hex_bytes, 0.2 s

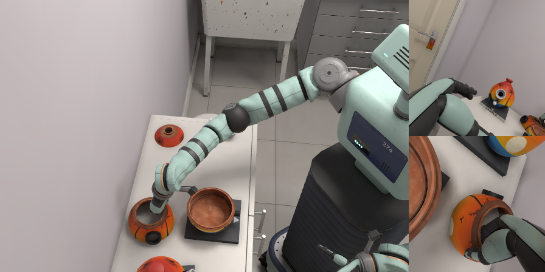R -137 1135 633, 2 81 59, -53 51 -68, 0, tips 14 33 105, 18 44 104, 5 44 103. L 290 1042 401, -84 26 47, 51 11 85, 81, tips 13 10 103, 18 -89 104, 3 -89 105. Base. Camera 1188, 0 78 62, 100 0 0

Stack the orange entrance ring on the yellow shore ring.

7EA7E17BC7ED800806FEF800800800800800800800800800800800800800800800000800800800800800800800800800800800800
